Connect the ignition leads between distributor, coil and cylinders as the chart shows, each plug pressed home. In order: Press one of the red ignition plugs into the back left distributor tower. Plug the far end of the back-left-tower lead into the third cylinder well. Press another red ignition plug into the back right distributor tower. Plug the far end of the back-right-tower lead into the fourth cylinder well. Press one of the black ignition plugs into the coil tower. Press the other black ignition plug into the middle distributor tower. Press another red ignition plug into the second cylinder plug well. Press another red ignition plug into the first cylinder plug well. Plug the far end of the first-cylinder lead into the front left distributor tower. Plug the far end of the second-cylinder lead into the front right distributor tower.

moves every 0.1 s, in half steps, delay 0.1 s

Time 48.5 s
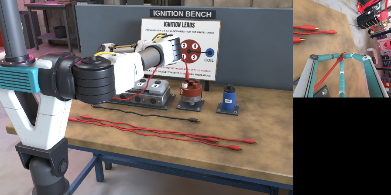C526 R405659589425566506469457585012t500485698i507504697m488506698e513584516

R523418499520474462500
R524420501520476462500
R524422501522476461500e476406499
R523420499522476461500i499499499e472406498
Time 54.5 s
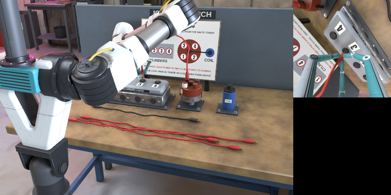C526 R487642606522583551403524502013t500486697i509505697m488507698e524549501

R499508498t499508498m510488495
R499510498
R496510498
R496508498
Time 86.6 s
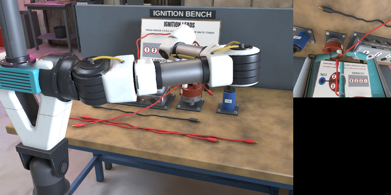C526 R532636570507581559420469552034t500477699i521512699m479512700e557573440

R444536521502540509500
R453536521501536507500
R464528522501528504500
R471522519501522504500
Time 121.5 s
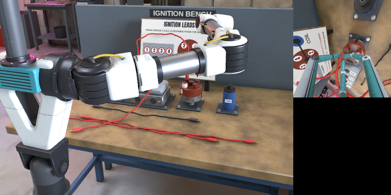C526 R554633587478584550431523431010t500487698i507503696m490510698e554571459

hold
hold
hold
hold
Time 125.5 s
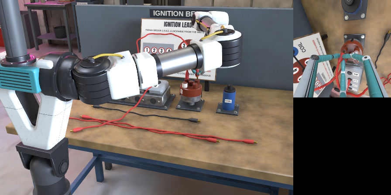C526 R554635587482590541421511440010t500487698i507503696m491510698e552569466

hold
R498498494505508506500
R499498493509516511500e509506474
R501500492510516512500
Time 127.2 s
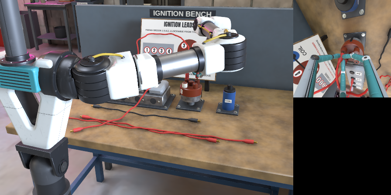C526 R554637586480586546416509447009t500487698i506503696m491510698e554571461

R496508498
R496512498
hold
R497510500
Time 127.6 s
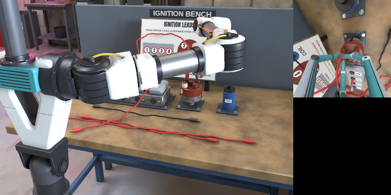C526 R554638586480586547416509447009t500487698i506503696m491510698e554571461

hold
hold
hold
R496500498t500512496i489494496m514488494
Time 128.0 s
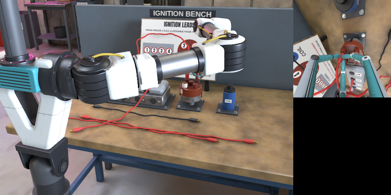C526 R554638586480586547416509447009t500487698i506503696m491510698e554571461

R496496498497500500500t500504499i498499500m505493498
R496492501490500495500t500495501i509505503m494499501
R494490502483500489500t500491501i513507503m491501501
R494490505476500484500t500491501i514508503m490501501
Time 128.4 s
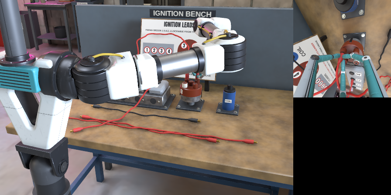C526 R554638586480587545416509447012t500486698i507504697m490510699e553571462

R491486508473500481500t500495501i506504501m493501501
R489488509472500482500m495501500e468470571
R491486511472500482500t500501500
R489486515472500482500m498500500
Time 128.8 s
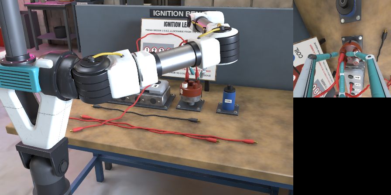C526 R554638586488594533417509445032t500478700i519511699m480511700e550567470

R489484515473500481500
R489488512480500486500m500499500
hold
hold
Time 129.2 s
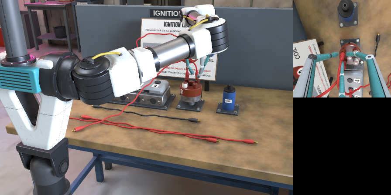C526 R553636588497598519417509444031t500478699i519511699m480511699e544563481

Rm499500501
R496498498
Rm499501501
hold
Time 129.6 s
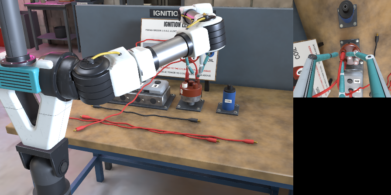C526 R553636588498598518418509444030t500478699i519511699m481510700e543563483

hold
hold
hold
Rm498500500
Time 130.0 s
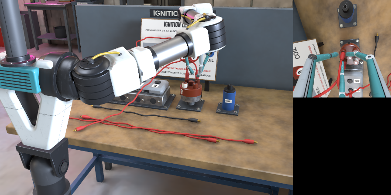C526 R553636588498598518418509444030t500478699i519511699m482511700e543563483

hold
Rt500502500i498499500m501499500
R496502501t500503499i496497499m505497498
R494506502t500510497i487493496m514492495
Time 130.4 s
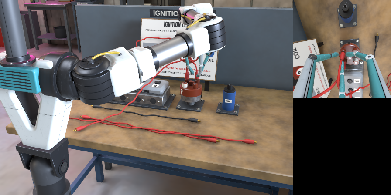C526 R553636588498598518418509444028t500480699i518511699m482510700e543563483

Rt500503500i497498500m503499500
Rt500503500i496498499m503498500
Rt500511497i485491495m514492495
Rt500516494i479488491m520488491
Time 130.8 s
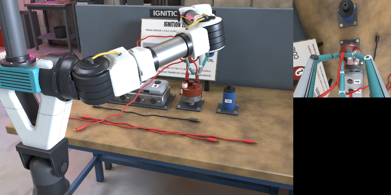C526 R553637588498598517418509444015t500485698i512507698m489506698e543563483

Rt500513496i483490494m516490494
Rt500515495i480488492m519489492
R500498497
R503498497t500516494i479487491m520488491
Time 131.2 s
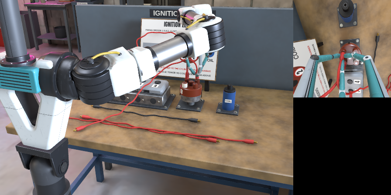C526 R553637588499598517418509444011t500487698i510507698m491505698e543563483

Rt500517494
hold
R500502497t500519493i476485489m524486489
R500508497t500521492i473483487m527484487
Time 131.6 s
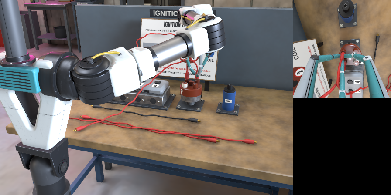C526 R553637588498598517418509444011t500487698i510507698m491506698e543563483

R500514497t500523491i472482486m528483486
R500520497
R499526498
R499532498
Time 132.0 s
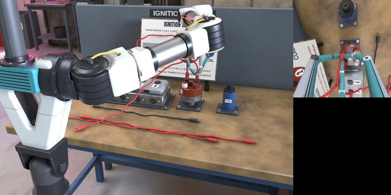C526 R553638588499598518418509444010t500487698i508508697m491505698e543564483

R499532498
hold
R499520498
R499506498
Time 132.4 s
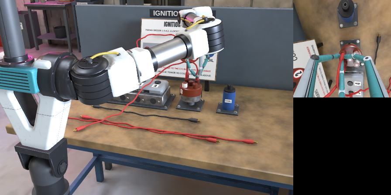C526 R554639588499598518418509444010t500488697i508508697m490504698e543565483

R499498498
R499490498
R499490498
hold
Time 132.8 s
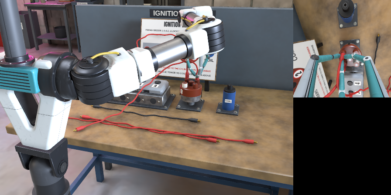C526 R554639588498598517418509444010t500488697i508509697m490505698e543565483

R497490497
hold
hold
R497492497t500520493i476482488m527485487
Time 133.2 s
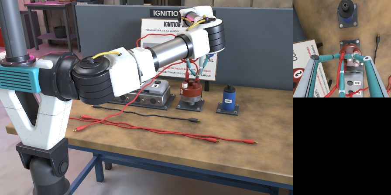C526 R554639588498598517418508444010t500488697i508509697m490505698e543564483

Rt500510496i488489494m515492493
R496476493t500496500i504498500m499502499e498488501
R494458484t500491502i511502502m492506501e502480490
R483442464t500491502i511503502m491506501e513474468
R468440441m491505502e523474447
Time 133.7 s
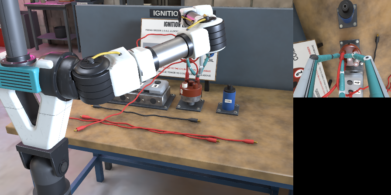C526 R554637587498598517418509444017t500484698i512508698m488508698e544563482

R449452418t500499500i502501500m494503501e534482422
R433460402m499500500e536486409
R423466390m502499500e535490402
R419468385
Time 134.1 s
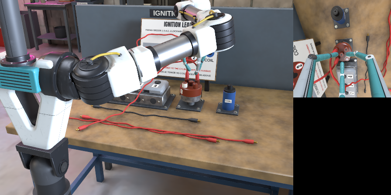C526 R548628577499598518418509444033t500478699i519511699m479512700e548559471

R418470384m502499500
R416470385
R421472391
R426474400e513504426
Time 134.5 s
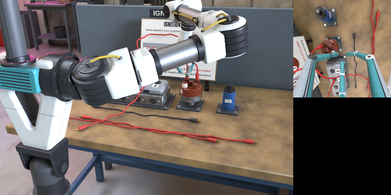C526 R536624559499598518418510444031t500478699i519511699m481511700e553558455

R439478415e509504440
R450482432e505500454
R465488456
hold
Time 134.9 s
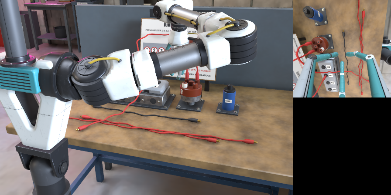C526 R526620544499598518418510444030t500478699i519511699m481511700e555559445

hold
hold
hold
R482500497494504502500
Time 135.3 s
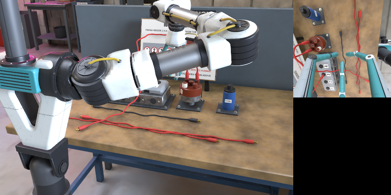C526 R523620542499598518418509444030t500478699i519511699m481511700e555558443

R463506497490508503500
R441512498482514507500
R422518498476520509500
R404522497472524513500
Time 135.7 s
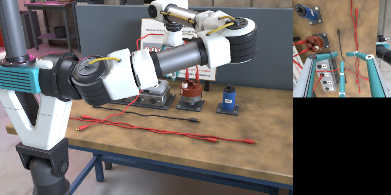C526 R519621541498599513416505447030t500478699i519511699m481511700e554557447

R392526496468526514500e476476583
R384530496466528516500e471478587
R383530494463530515500e470482585
R381530493464530517500e467490585
